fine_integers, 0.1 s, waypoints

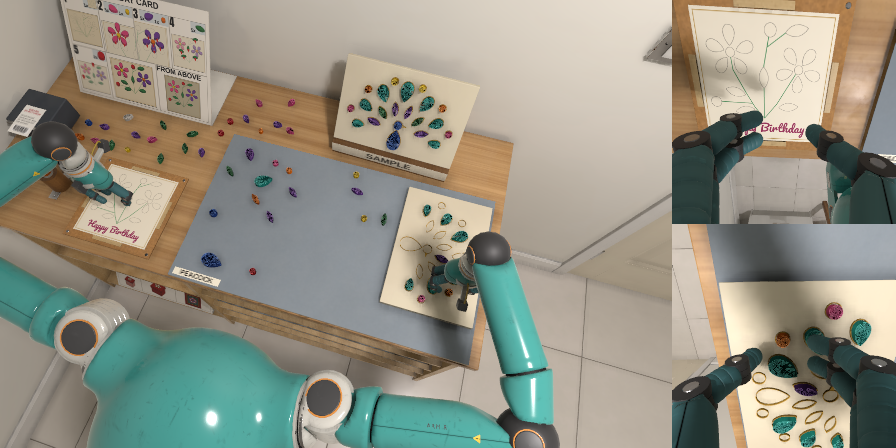R 424 -429 874, 0 0 -100, -4 100 0, 42, tips 0 -29 146, 12 30 146, -12 30 147. L 393 384 912, 1 0 -100, 0 -100 0, 40, tips 0 29 145, 12 -28 147, -12 -28 147. Base. Camera 102 -242 1812, 39 11 -92, 29 -96 1
42448,-42880,87408,630,-31407,-75,4240,0,-2947,14585,1151,2983,14650,-1151,3024,14708,39321,38409,91183,-31396,-7,-153,4000,0,2929,14540,1151,-2781,14679,-1152,-2781,14679,0,0,0

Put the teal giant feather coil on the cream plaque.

43503,-39432,89408,3364,-31229,-75,4203,0,-2939,14576,1151,2931,14701,-1151,2964,14728,39354,38419,91061,-31419,-8,-2,3996,0,2959,14570,1152,-2780,14691,-1151,-2780,14691,-86,-15,-2
